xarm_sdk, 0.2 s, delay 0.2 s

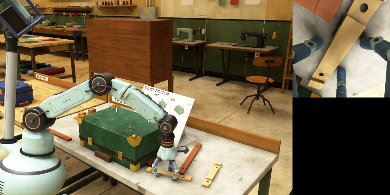R 264 -555 15, 0 0 -100, -95 -30 0, 68, tips 0 -42 147, 36 21 146, -36 21 147. Base. Camera -691 -1265 774, 72 63 -31, 66 -75 -1
arm.set_servo_cartesian([264.0, -554.9, 14.7, -179.9, 0.3, -72.6])
arm.set_gripper_position(404)
arm.move_thumb(0.0, -41.8, 147.0)
arm.move_index(36.4, 20.6, 146.3)
arm.move_middle(-36.0, 21.2, 146.6)
base.move(0.0, 0.0, 0.0)

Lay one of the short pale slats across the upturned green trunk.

arm.set_servo_cartesian([264.1, -554.9, 13.7, -180.0, 0.3, -72.6])
arm.set_gripper_position(344)
arm.move_thumb(0.0, -35.8, 146.0)
arm.move_index(32.4, 18.6, 146.3)
arm.move_middle(-32.0, 18.2, 146.6)
base.move(0.0, -0.1, 0.0)
